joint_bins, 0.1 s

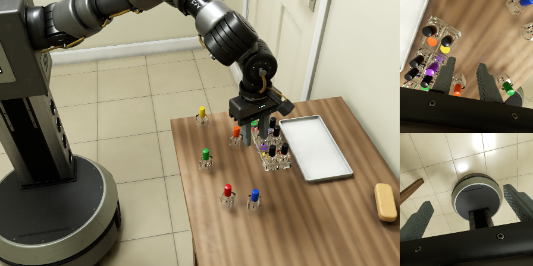R joints 143 -7 -129 87 -45 54 -172, 502 1 184, 0 0 -100, 0 -100 0, 110. L joints -37 130 8 63 -67 40 108, 476 696 104, 6 5 -100, 31 -95 -3, 34. Torso joints 559. Camera 1128 455 789, -70 12 -70, 18 98 -2

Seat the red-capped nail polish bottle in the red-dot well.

128 128 128 128 128 128 128 255 124 129 138 131 128 121 149 80 128
